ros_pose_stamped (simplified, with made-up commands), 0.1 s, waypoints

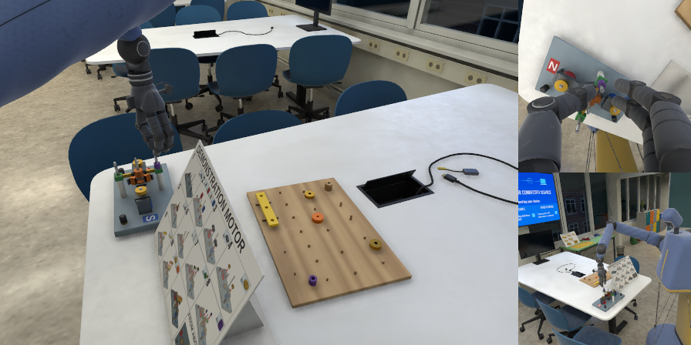R 705 -25 172, -3 -7 -100, -23 -97 7, 25, tips 0 -24 176, 15 23 178, -15 23 178. Base. Camera 123 -710 650, 71 43 -56, 51 -86 -1
pose: {position: {x: 0.7049, y: -0.0255, z: 0.1725}, orientation: {x: 0.993, y: -0.115, z: -0.010, w: 0.036}}
gripper: {position: 0.0249}
thumb: {thumb_x: 0.0000, thumb_y: -0.0241, thumb_z: 0.1764}
index: {index_x: 0.0152, index_y: 0.0232, index_z: 0.1775}
middle: {middle_x: -0.0152, middle_y: 0.0234, middle_z: 0.1776}
base: {forward: 0.0000, left: 0.0000, turn_left: 0.000}

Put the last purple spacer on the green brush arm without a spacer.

pose: {position: {x: 0.7492, y: -0.1133, z: 0.1807}, orientation: {x: 0.993, y: -0.111, z: -0.015, w: 0.040}}
gripper: {position: 0.0255}
thumb: {thumb_x: 0.0000, thumb_y: -0.0242, thumb_z: 0.1763}
index: {index_x: 0.0152, index_y: 0.0236, index_z: 0.1776}
middle: {middle_x: -0.0152, middle_y: 0.0240, middle_z: 0.1778}
base: {forward: 0.0003, left: 0.0001, turn_left: 0.001}
